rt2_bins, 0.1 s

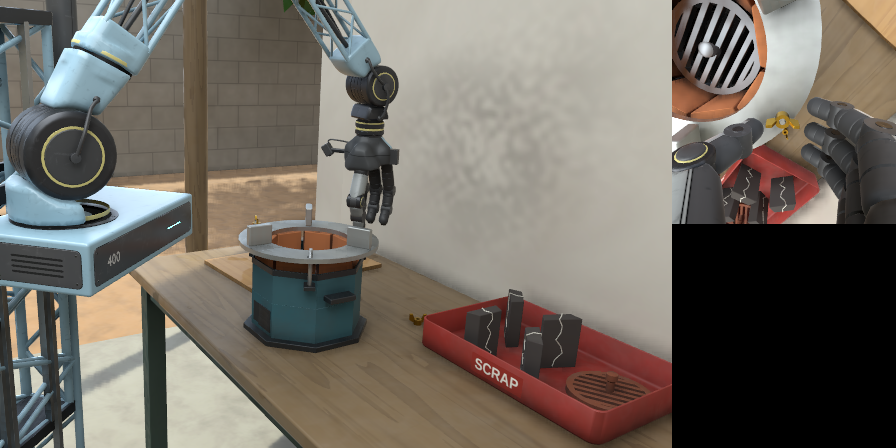R 472 450 227, 1 3 -100, 18 98 3, 46, tips 0 -36 176, 30 34 178, 0 34 178, -30 33 178. Base. Camera 679 -915 576, -19 95 -26, 98 21 5

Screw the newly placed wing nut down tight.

0 131 134 129 128 128 128 178 128 128 128 128 128 128 128 128 128 128 128 128 128 128 128
